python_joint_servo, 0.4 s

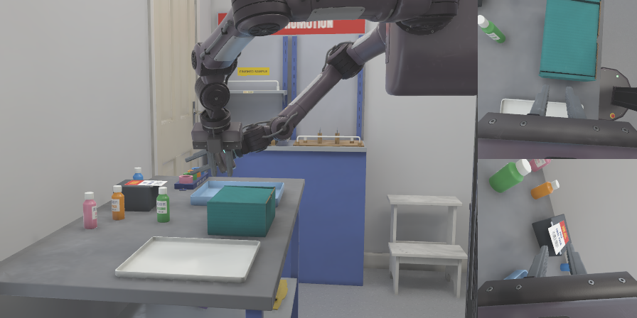R joints 66 51 -113 75 22 -11 13, 691 -285 131, 89 24 -38, 42 -13 90, 30. L joints 87 30 -105 90 -51 8 66, 512 15 171, 2 -42 -91, -100 -9 2, 27. Torso joints 850. Base. Camera 141 1303 388, 24 -96 -14, -97 -25 -1
right.servo_j([1.147, 0.897, -1.969, 1.310, 0.392, -0.193, 0.224])
right.gripper.move(0.030)
left.servo_j([1.518, 0.528, -1.828, 1.574, -0.892, 0.148, 1.157])
left.gripper.move(0.027)
torso.move(0.850)
base.move(0.000, 0.000, 0.000)

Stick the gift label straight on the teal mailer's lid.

right.servo_j([1.183, 0.802, -1.985, 1.167, 0.325, -0.143, 0.124])
left.servo_j([1.517, 0.529, -1.829, 1.578, -0.891, 0.144, 1.158])
